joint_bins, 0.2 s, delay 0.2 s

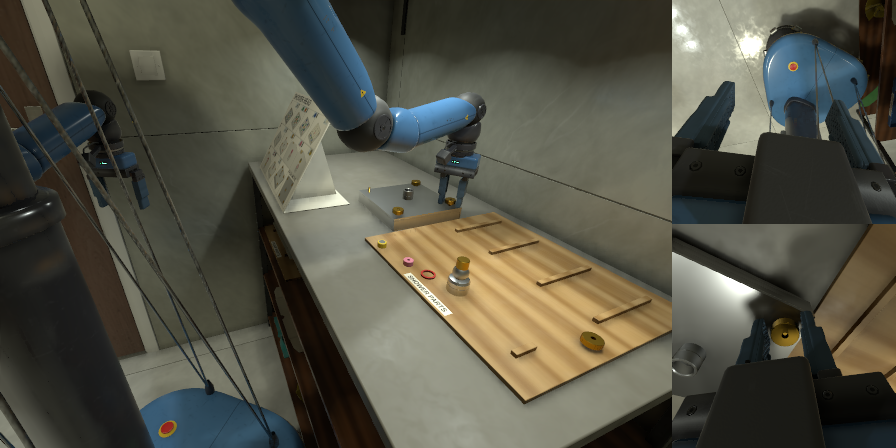R joints 33 33 63 0 -96 -20, 544 -511 49, 0 0 -100, -22 -98 0, 34. L joints 15 -30 135 0 -105 -1, 243 260 46, 0 0 -100, 25 -97 0, 94. Torso joints 743. Base. Camera -293 -485 377, 84 29 -46, 33 -94 1

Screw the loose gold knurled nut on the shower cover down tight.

128 128 129 128 127 42 92 128 128 128 128 128 128 255 128 128 128 128
